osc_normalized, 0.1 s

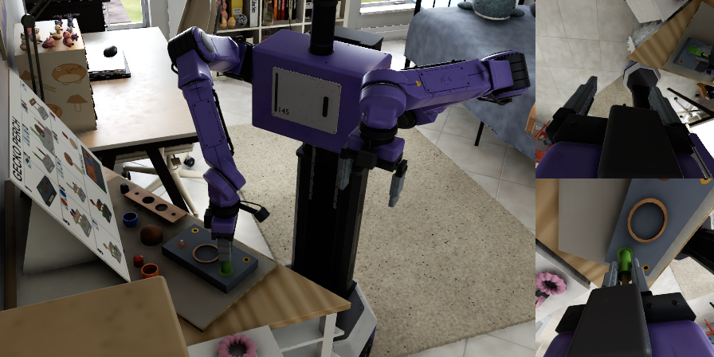R 546 6 102, 0 0 -100, -90 -44 0, 24. L 492 310 367, -3 0 -100, -1 -100 0, 94. Base. Camera 1390 582 1006, -72 -40 -56, -51 86 3

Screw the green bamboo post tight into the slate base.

[-0.002, 0.001, -0.002, -0.003, -0.003, 0.317, 0.17, 0.000, 0.000, 0.000, 0.000, 0.000, 0.000, -1.00, 0.000, 0.000, 0.000]
